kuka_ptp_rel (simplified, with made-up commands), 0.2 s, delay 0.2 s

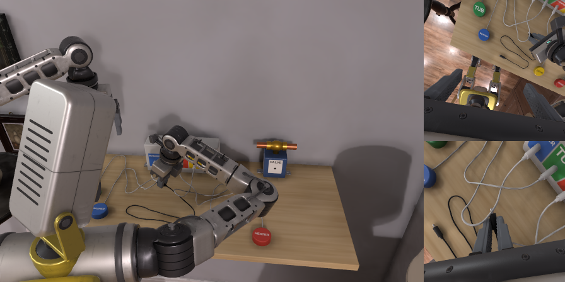R joints 72 53 -57 114 86 -91 4, 442 -177 958, 20 27 -94, 80 -60 0, 10. L joints 147 2 -103 65 147 -105 65, 340 -33 1232, 0 0 -100, 0 -100 0, 110. Torso joints 347. Base. Camera -438 -265 1698, 83 -7 -56, -10 -99 -2

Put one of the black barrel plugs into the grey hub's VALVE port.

R: PTP_REL {A1 -0.12, A2 2.07, A3 0.28, A4 -1.00, A5 -2.95, A6 -0.61, A7 8.77}
R: GRIP(0.3)
